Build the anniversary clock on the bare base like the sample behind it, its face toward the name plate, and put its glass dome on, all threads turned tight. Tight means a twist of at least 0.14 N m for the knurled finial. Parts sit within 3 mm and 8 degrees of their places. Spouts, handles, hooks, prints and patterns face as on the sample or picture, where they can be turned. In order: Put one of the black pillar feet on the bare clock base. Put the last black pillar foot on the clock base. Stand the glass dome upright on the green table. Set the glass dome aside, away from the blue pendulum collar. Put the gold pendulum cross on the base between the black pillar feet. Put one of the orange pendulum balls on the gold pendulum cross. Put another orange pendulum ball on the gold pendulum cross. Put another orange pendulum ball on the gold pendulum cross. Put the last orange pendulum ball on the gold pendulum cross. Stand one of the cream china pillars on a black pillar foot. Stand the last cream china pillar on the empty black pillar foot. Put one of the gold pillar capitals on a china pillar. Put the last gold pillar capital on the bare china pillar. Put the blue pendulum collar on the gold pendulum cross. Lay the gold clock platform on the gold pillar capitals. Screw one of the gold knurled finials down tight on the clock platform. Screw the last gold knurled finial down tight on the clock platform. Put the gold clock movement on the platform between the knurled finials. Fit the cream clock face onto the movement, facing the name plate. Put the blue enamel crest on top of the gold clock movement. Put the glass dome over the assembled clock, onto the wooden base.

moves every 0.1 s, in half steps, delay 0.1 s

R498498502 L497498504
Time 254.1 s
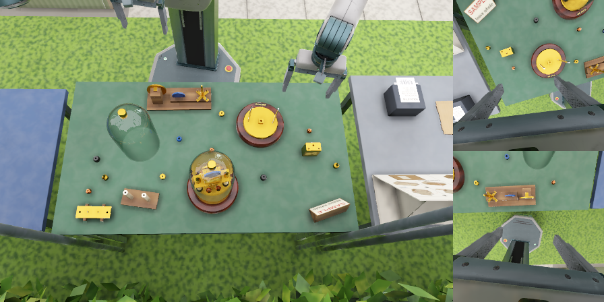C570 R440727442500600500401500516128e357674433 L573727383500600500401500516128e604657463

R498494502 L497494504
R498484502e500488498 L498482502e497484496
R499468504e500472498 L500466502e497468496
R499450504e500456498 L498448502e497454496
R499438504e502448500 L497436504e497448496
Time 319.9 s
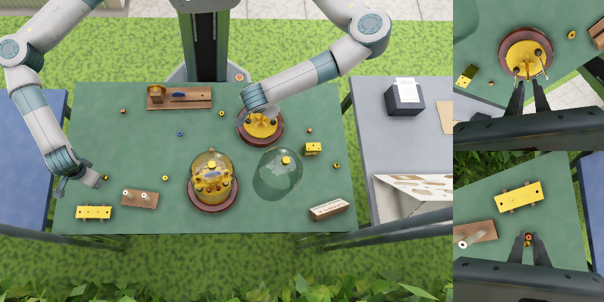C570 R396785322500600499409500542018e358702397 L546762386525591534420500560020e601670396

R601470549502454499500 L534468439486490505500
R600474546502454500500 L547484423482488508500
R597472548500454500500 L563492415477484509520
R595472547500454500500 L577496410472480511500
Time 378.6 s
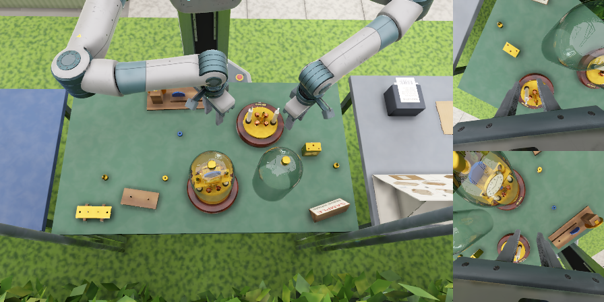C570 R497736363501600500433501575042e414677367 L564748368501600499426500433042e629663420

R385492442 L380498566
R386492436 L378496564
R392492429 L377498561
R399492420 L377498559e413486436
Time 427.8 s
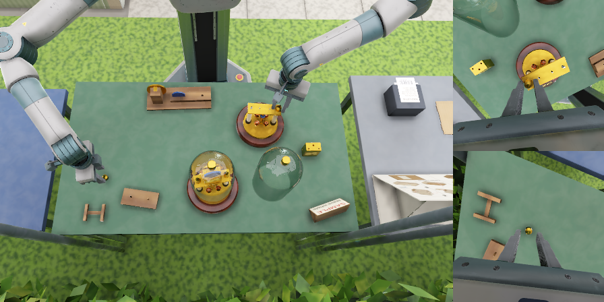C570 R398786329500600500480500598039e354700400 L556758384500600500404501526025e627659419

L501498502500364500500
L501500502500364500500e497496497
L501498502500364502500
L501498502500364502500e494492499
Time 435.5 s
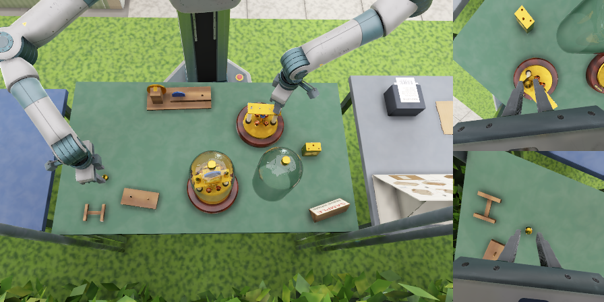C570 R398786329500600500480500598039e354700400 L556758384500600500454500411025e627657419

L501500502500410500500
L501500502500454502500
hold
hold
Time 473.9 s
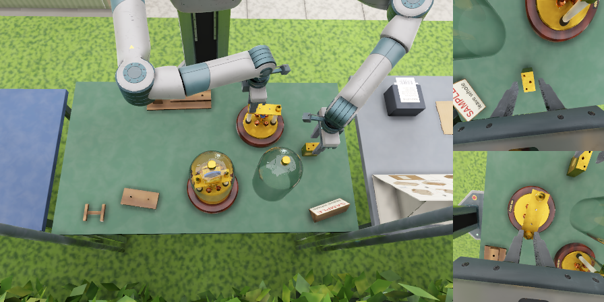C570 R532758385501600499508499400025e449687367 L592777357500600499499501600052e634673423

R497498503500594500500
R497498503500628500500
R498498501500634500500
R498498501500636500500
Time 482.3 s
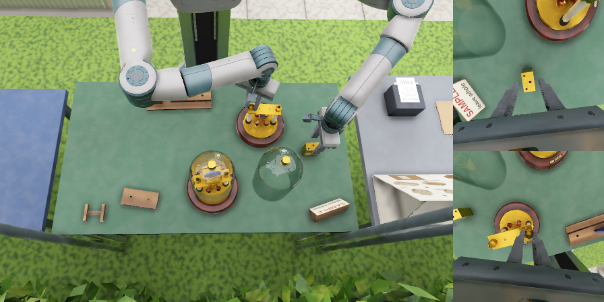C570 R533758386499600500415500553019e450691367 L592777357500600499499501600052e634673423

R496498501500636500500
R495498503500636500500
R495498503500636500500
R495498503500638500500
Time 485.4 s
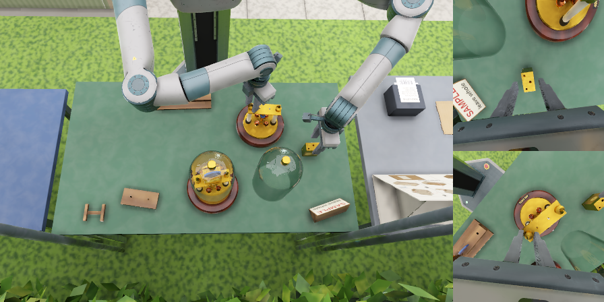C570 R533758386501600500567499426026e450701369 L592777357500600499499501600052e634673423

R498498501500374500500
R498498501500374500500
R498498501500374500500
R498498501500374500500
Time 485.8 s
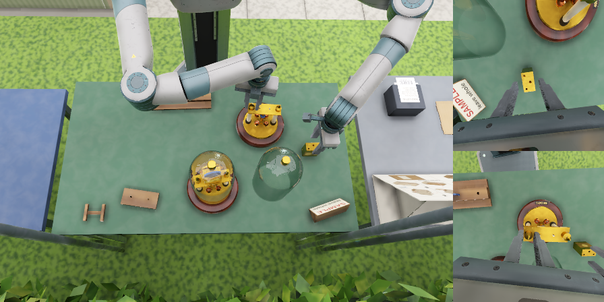C570 R533758386500600500600500493026e450698368 L592777357500600499499501600052e634673423

R498498501500374500500
R497498503500374498500
R497498503500376498500
R497498503500376500500
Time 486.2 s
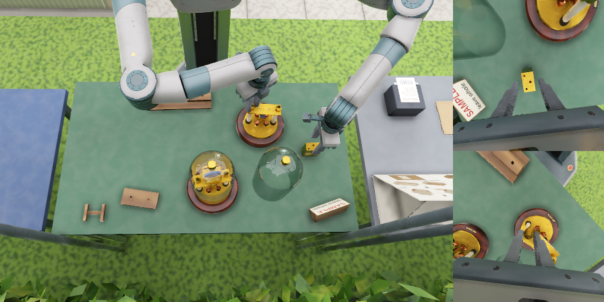C570 R533758386500600500577500564026e450695368 L592777357500600499499501600052e634673423

R498498501500374500500
R498498501500374500500
R498498501500374500500
R498498501500374500500
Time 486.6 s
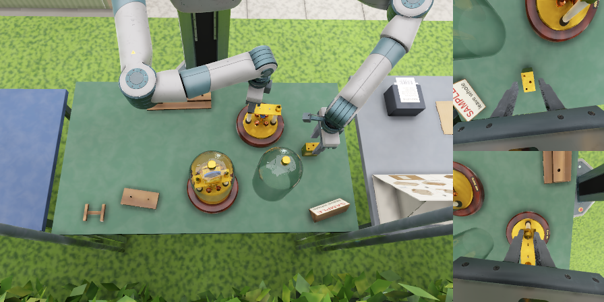C570 R532758386500600501510499599026e450693368 L592777357500600499499501600052e634673423

R498498501500374500500
R498498501500374500500
R498498501500374500500
R498498501500374500500
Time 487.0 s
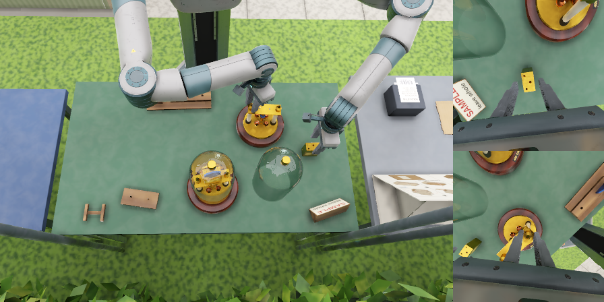C570 R532758386499600500438499579026e450691367 L592777357500600499499501600052e634673423

R498498501500374500500
R498498501500374500500
R498498501500374500500
R498498501500374500500
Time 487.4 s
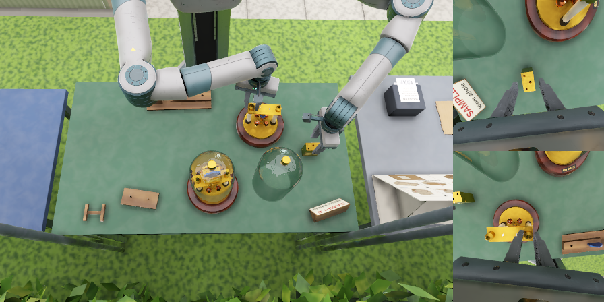C570 R532758386499600499401499513026e450690367 L592777357500600499499501600052e634673423

R498498501500374500500
R498498501500382500500
R498502501500418500500
R498506501500458500500
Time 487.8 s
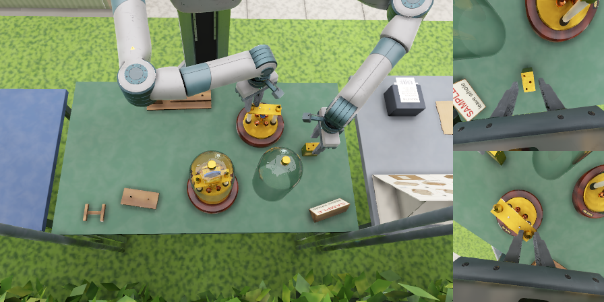C570 R532758386500600499419499441026e450689367 L592777357500600499499501600052e634673423

hold
hold
hold
R499498504500544500474 L500512502
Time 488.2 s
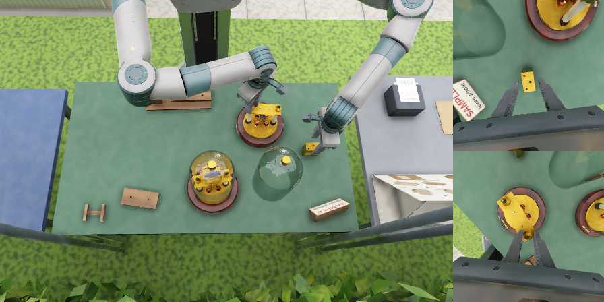C570 R532759385500600499432499427026e450689367 L592777357500600499499501600052e634673423

R499498504500586500500 L500528502
R498498501500618500500 L500546502
R498498501500624500500 L498552501
R498498501500626500500 L498544501
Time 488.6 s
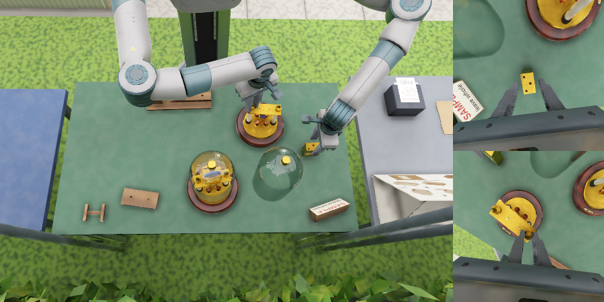C570 R532759386500600499408499460019e450690367 L592781357500600499499501600052e633676422

R498498501500626500500 L498528501e487514484
R498498501500626500500 L498512501e494504492
R497498503500626500500
R497498503500626500500
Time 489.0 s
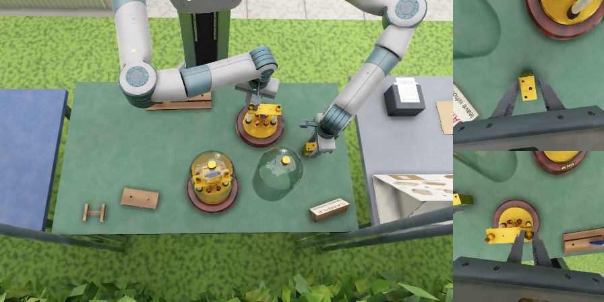C570 R533759386499600500406499535019e450691367 L592788357500600499499501600052e632679420

R497498503500626500500 L500498502500500500460
R497498503500626500500 L498498501500500500460
R497498503500626500500 L498496501500500500460
R497498503500626500500 L498496501500500500490
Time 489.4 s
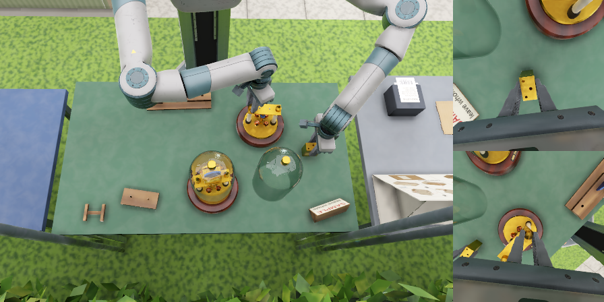C570 R533759386500600500457499590019e450693368 L592788357500600499499501600031e632679420

R497498503500626500500 L498496501500500500490
R497498503500626500500 L498496501500500500490
R497498503500626500500
R497498503500626500500
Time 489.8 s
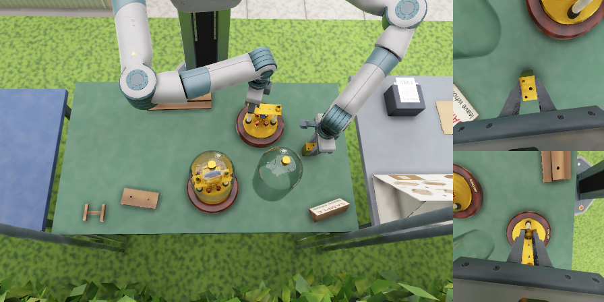C570 R533759385500600501532499595019e449695368 L592788357500600500499500600032e632679420

R499498504500626500500
R499498504500626500500
R499498504500628500500
R499498504500628498500e501524502
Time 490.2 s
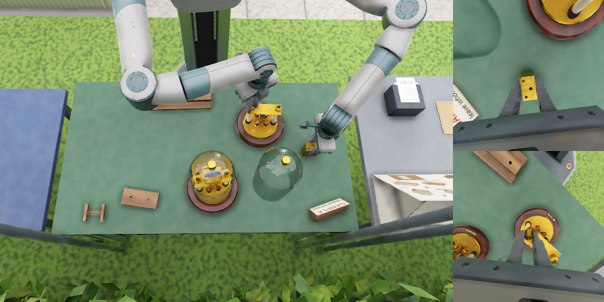C570 R532759386500600500589500546019e449697368 L592788357500600500499500600032e632679420

R500498502500628498500
R498500501500626498500
R498500501500626500500
R498500501500628500500
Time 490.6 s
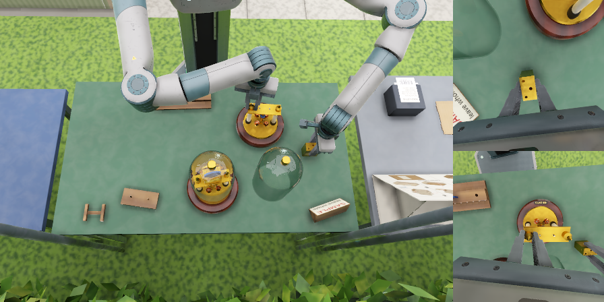C570 R533759386501600500596499471019e449701368 L592788357500600500499500600032e632680421

R498498501500620500500
R498498501500584500500
R496498501500544500500
hold
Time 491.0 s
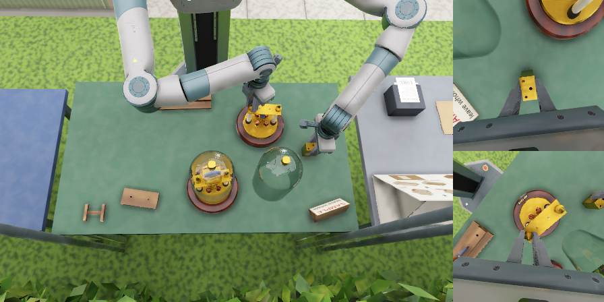C570 R533759386501600500554499416019e450704369 L592788357500600500499500600032e632680421

hold
hold
R497498503500500500510
R497498503500500500507
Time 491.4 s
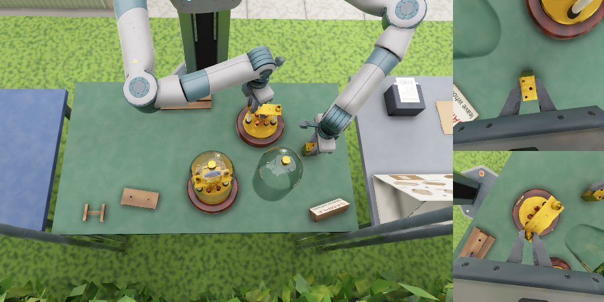C570 R533759386501600500549499413019e450704369 L592788357500600500499500600032e632680421

hold
hold
R500496502 L498494501
R498484501 L498482501
R498466501 L497462503
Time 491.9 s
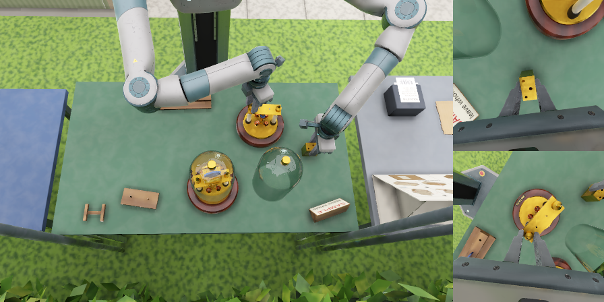C570 R533759386501600500549500413026e450704369 L592788357500600500499500600032e632680420

R494434500498496500500e498446491 L497426503500502500500e506462510
R485410496500490500500e489410487 L493394504e507446514
R461402484500482500500e459384483 L486370505500504500500e503436513
R433416472500474500540e429402486 L476366506e499436512
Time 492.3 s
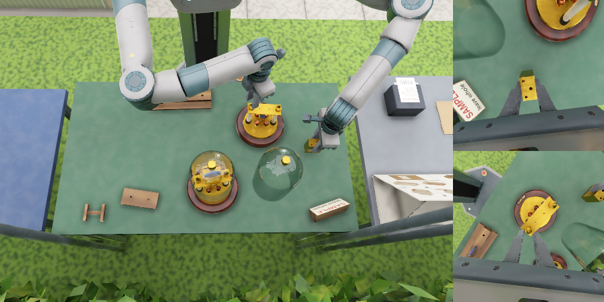C570 R531747385501600499552499415026e449696368 L592775357499600499500501600032e633674423

R404442463500468500540 L452374508500504498500e489442501
R387466459500462500540 L430388515e478442490
R378482462502458500540 L406410528500504498500e471448482
R374490468502456500540 L394428543500504500500e470456480
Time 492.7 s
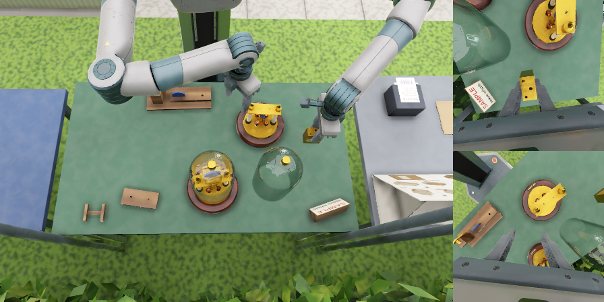C570 R515738378501600499568499427080e434682366 L583754358500600499502501600032e633663424

R374490476500456500533 L392440559e471460482
R375490480500456500500 L395444570501504502500e471460484
R373488486500456502500 L402448576e472460487
R373490488500456502500 L404452575502504500500e471462484
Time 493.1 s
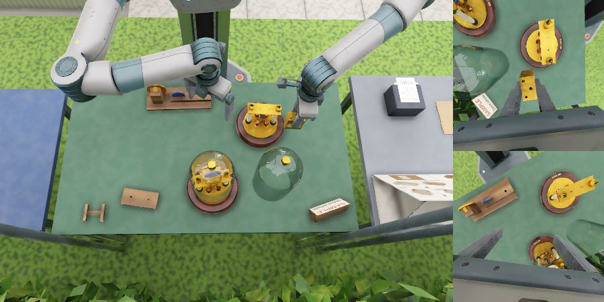C570 R493736373502600500585499448128e411683368 L565744368500600499504501600032e628654422

R371488487500456502500 L409466574e466468479
R369490487500458500500 L414484571502504500500e462478472
R369490489500462500500 L431510559e466492471
R372490490500466500500 L452532543
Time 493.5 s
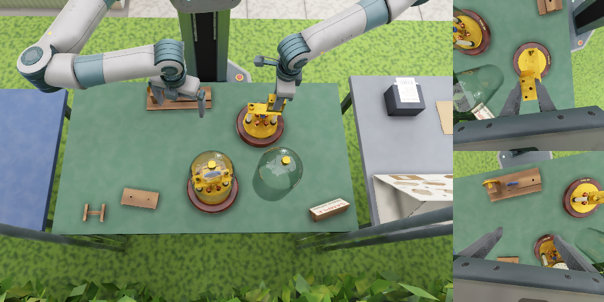C570 R470735371501600500596499473128e389684374 L549739381500600499506501600032e622648419

R390492492500474502500 L473538524
R413492494501482502500 L489528512
R445494498 L499514504
R467496500 L501504502
